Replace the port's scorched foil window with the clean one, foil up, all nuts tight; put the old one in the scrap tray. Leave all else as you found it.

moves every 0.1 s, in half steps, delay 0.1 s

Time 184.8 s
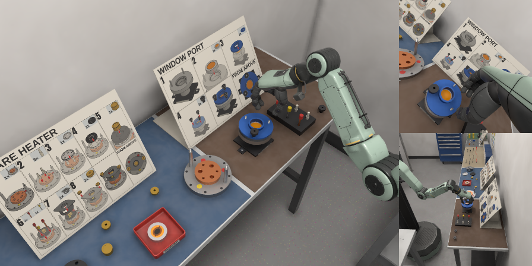C549 R559717468500600500419500558038t520528648i531585649m508584650r487548580e625700389

R596500545500510500500
R596500545499510498500
R596500545499510498500
R595500546499510498500
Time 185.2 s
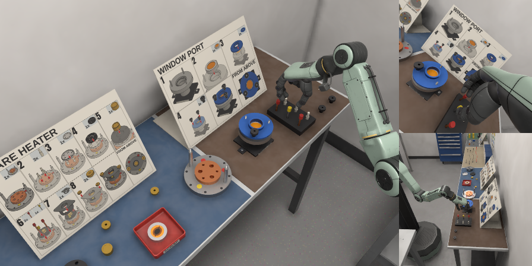C549 R583717479499600500424500565038t520528648i531585649m508584650r487548580e633700391

R595500546501508497500
R596500545502508499500
R594504544500510500500
R585526539500510500500
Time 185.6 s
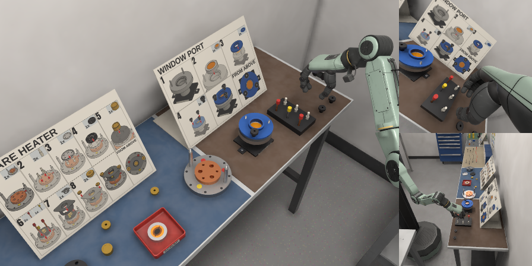C549 R604717489499600500428500570038t520528648i531585649m508584650r487548580e642699395

R571546532502508499500
R540536517501506497500
hold
hold
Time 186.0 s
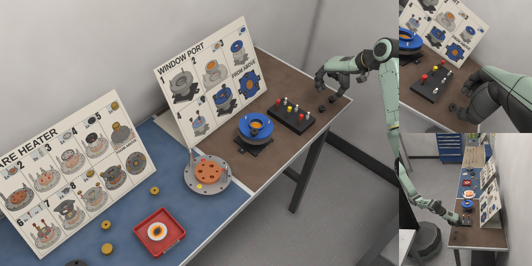C549 R617724495500600500432500574038t519528648i531585649m508584650r487548580e648699396

R497500499
R500506500500500500500
R503540501500504500500
R505570502500508500500
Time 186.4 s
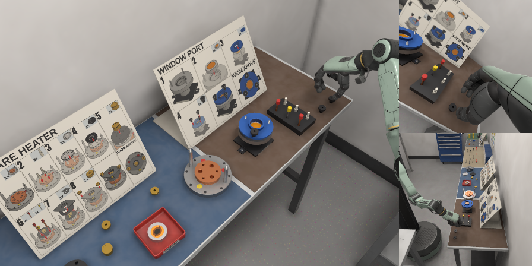C549 R617725495500600500433500574038t519528648i531585649m508584650r487548580e647699396

R503566501500506500500
R503542501
R502522499500502500500
R499510498
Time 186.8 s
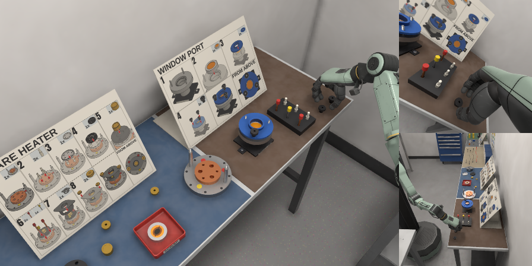C549 R618737495500600500435500576038t519528648i531585649m508584650r487548580e648701393

hold
R500500500
hold
hold
hold
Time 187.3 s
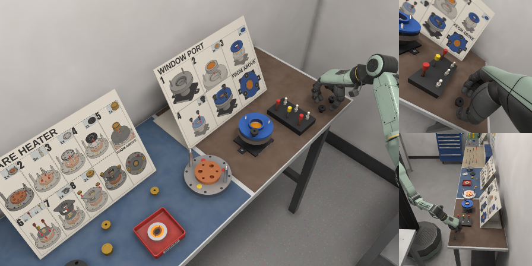C549 R618738495500600500436500577038t519528648i531585649m508584650r487548580e648702392

R495514502t500502500i500498500m500498500
R492526506i500501500m500499500
R493528505t500507499i500498500m500497499r500500498
R499522503t500501500m500499500r500501500
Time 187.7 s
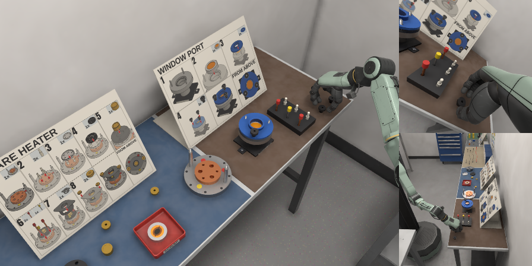C549 R616742496500600499436500577035t520529648i531585649m508583649r487548580e647702392

R502514499t500502500i500499500r500501500
Rt500506499i500497500m500497500r500500498
Rt500499500i500499500m500500501r500499500
Rt500502500i500499500m500499500
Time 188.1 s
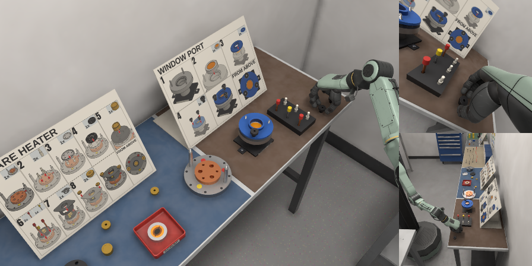C549 R617744496500600500436500577028t520535648i531582649m508581649r487549578e647702392

Rt500497501r500500502
Rt500502501i500497501m500496500
Rt500503500i500493500m500496500
Rt500505500i500496500m500496500
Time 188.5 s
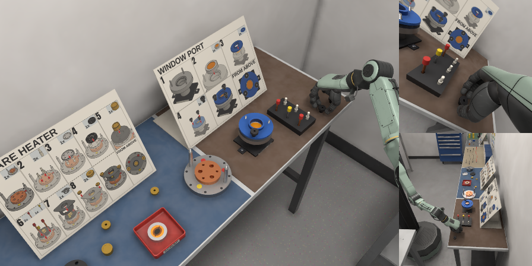C549 R617744496500600500436500577027t520534649i531580650m508579650r487548580e647702392

Rt500505500i500495500m500495500
Ri500496500
Rt500503498i500498499m500499499r500500499
Rt501510497i499497499m499497498r500500496
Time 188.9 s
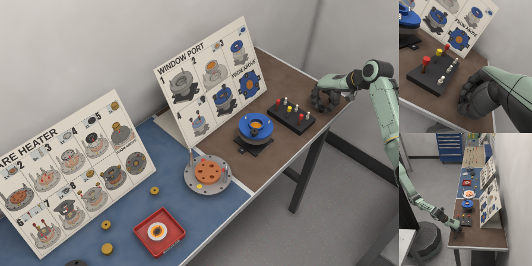C549 R617744496500600500436500577019t520536649i531575650m508575650r487548580e647702392

Rt501515495i499495498m499495497
Rt501511497i499495498m500496498r500500496
R500502500t500508498i499495499r500500497
R500504500m500496499r500500497
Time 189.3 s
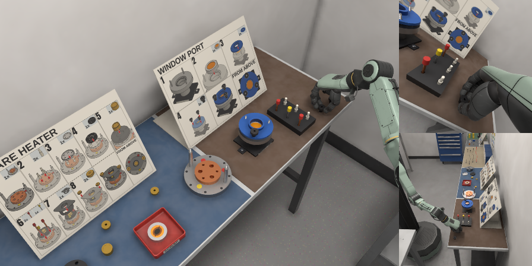C549 R617744496500600500436500577017t520539648i531575649m508575649r487549575e647702392

Rr500500497
Rr500501497
Rt500510497i500494498m500495498r500501497
Rt500511497m500494498r500501497
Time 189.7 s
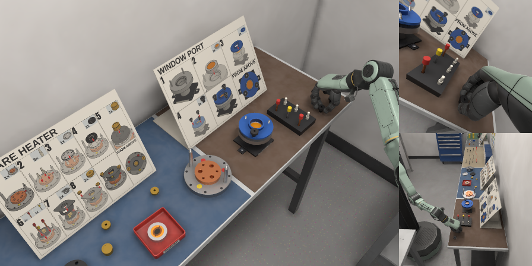C549 R617744496500600500436500577017t520539648i530575650m508575649r487549571e647702392

R500500500t500513497i499493498r500501497
R500488500t501513496
R500472500t501511497i499495499m500495499r500502498
R498446501500502500500t500508498i499496499m500496499
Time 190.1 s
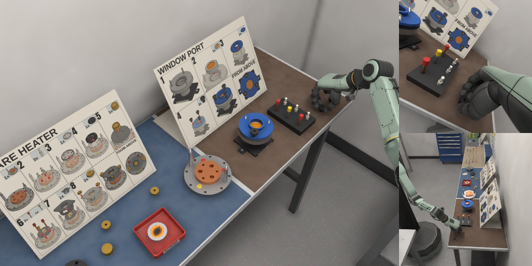C549 R617743496500600500436500577017t520539648i531575650m508575649r487550568e647702392

R498424501500506500500
R497410499500510500500m500495498
R493406494500510500500t501510497i499494498m500494498
R473420483500510500500t501512496i499493498m500494497
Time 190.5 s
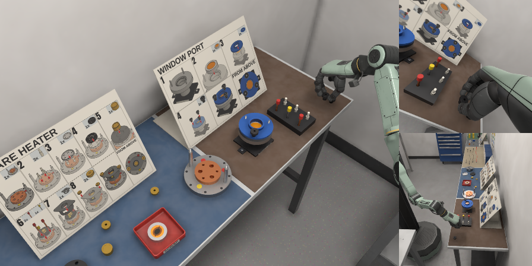C549 R616726496500600500440500580017t519538648i531575650m508575650r487552567e647700394

R448440471498510501500t501513496
R427468458497510499500
R415490450499510498500
R411500447500510500500
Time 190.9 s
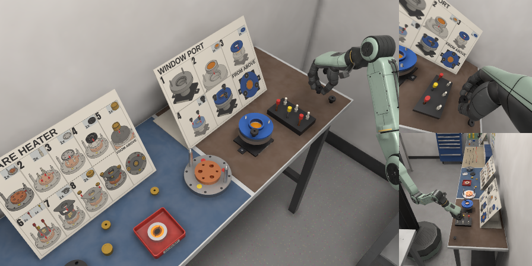C549 R604715489500600500447500585017t520539648i531575650m508575649r487552567e641700394

R411500447500510500500
R414500448498510501500
R414500448498510501500
R414500448500510500500
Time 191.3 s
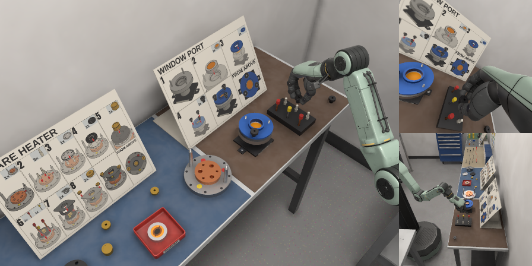C549 R584715477500600500454500589017t520539648i531575650m508575649r487552567e633703387

R414502448500510500500
R418504453500510500500
R429508459500510500500
R453514473500508500500
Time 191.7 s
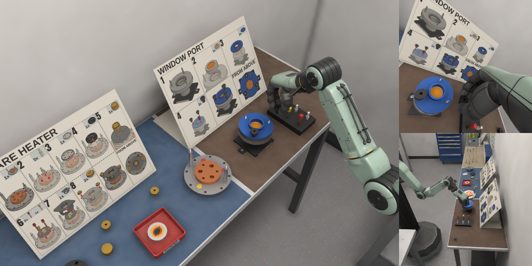C549 R566716467500600500461500592017t520539648i531575650m508575649r487552567e625703381

R479520487498506501500
R494514496
R499506498t500508498i499496499m500496499
R499502498501500502500
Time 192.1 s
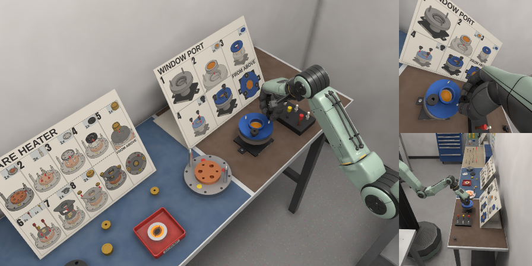C549 R561719464500600499465501594017t520539648i531575650m508575649r487552567e622704379

hold
hold
R501500502
R501500502
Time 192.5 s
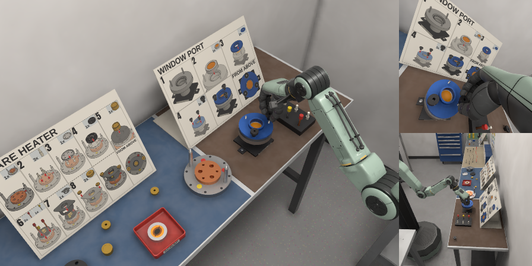C549 R561719464500600500465500594018t519538648i530575650m508575649r487552567e623704378

hold
R500500500
R500508500
R503516501
R503518501
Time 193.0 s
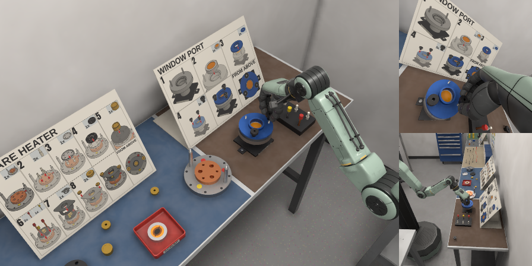C549 R561720464499600500465500594018t519538648i530575650m508575649r487552567e623704378

R502516499
R502514499t501510497i500495498m499495498
Rt501511497i499494498
Rt501512497i499493498m499494498
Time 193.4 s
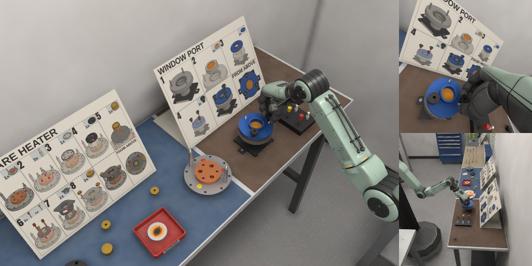C549 R561722464499600500465500594017t519539648i531575650m508575649r487552567e624704377

Rm500494498
hold
R502502499
R500496500
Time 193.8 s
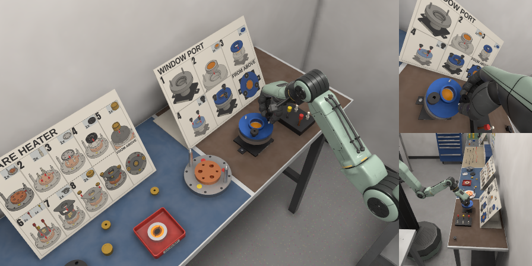C549 R561722464499600500465500594017t519539648i531575650m508574649r487552567e624705377

R499496503
R497498503t501510497i499495498m500496498
R498498501t501508498i499496499m500497499
R497498497
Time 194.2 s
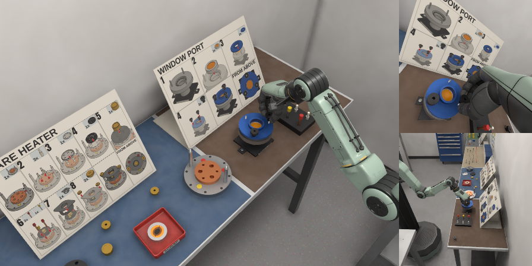C549 R561722465500600500465500594017t519538648i531575649m508574649r487552567e623704378

R498498495
R502500495
R505500496
R505500498
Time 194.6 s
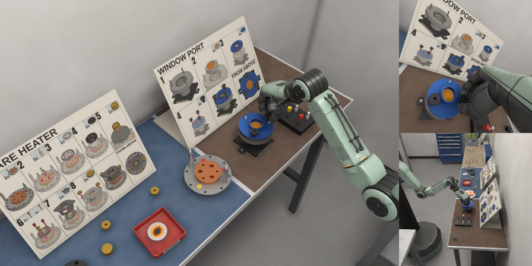C549 R561721464499600500465500594017t519538648i530575650m508575649r487552567e623704377

R504500500
R503500503
R503500503
R502500505
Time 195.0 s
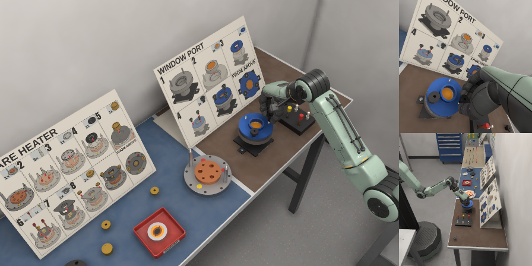C549 R562721464499600500465500594017t519538648i530575650m508575649r487552567e624705377

R500500504
R495500504
R495500502
R496500500
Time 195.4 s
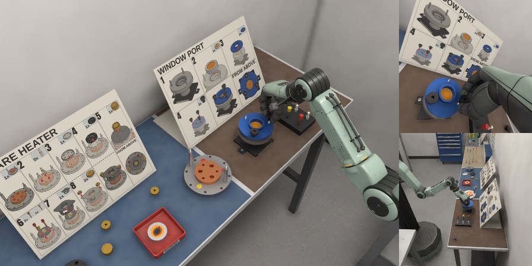C549 R562721465500600500465500594017t519538648i530575650m508575649r487552567e624704378

R498502496
R502504495
R503506497
R502510499
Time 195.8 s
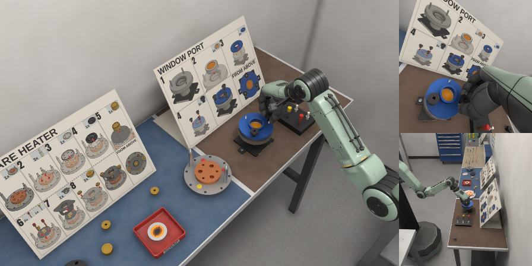C549 R561722464499600500465500594017t519538648i530575650m508575649r487552567e624704377

Rt501510497i499494498m500496498
Rt501511497m500495498
Rt501512497i499493498m500494498
hold
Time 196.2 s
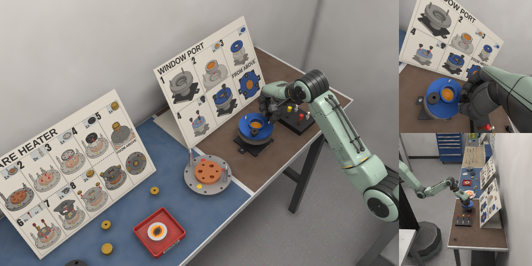C549 R561722464499600500465500594017t519539648i530575650m508575649r487552567e624705377

hold
Rt500508498
Rt500505499i499495499m500497499
hold
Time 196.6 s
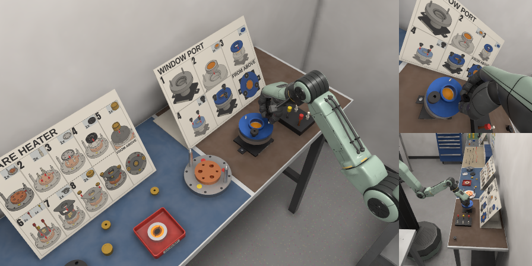C549 R562723464499600500465500594013t520541648i530574649m508573649r487552567e624705377

Rt500506498
hold
hold
R500500500500534500500
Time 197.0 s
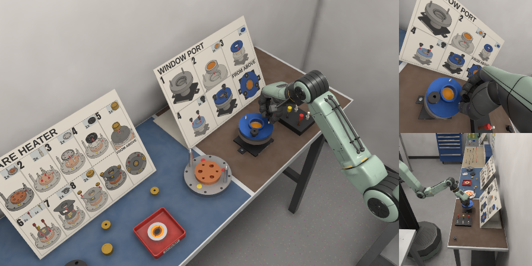C549 R562723464499600500465500594014t519540648i530574650m508573649r487552567e624705377

R500500500499566498500
R497500499501576497500t501508498m500496499
R497500499502580499500t501509497i500494498
R497500499500582500500t501510497m500495498
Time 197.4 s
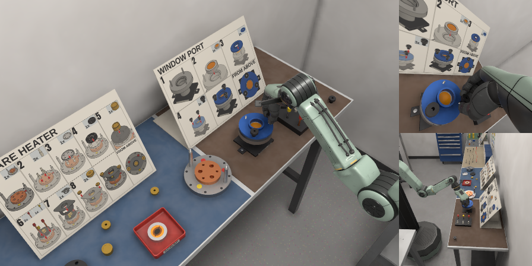C549 R562723464500600500503500600014t519540648i530573650m508573649r487552567e618703377

R499500498499562498500t501505499i500497499m500498499
R500500500501528497500t500499500i499501500m500500499
R500500500m500501500
R499500498t500499500i499501500m500501500
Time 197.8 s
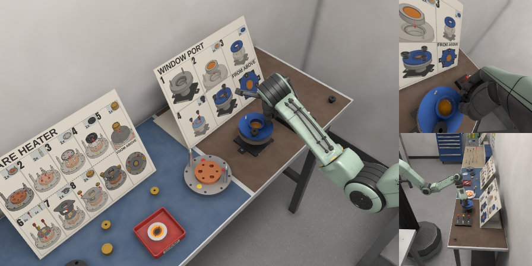C549 R562723464500600500545500589014t519540648i531574649m508574649r487552567e610698380

Rt500499500i500501500m500501500
Rt500498500i500502500m500502500
Rt500494500i500506500m500506500r500499501
Rt500492501i500508501m500508501r500498506
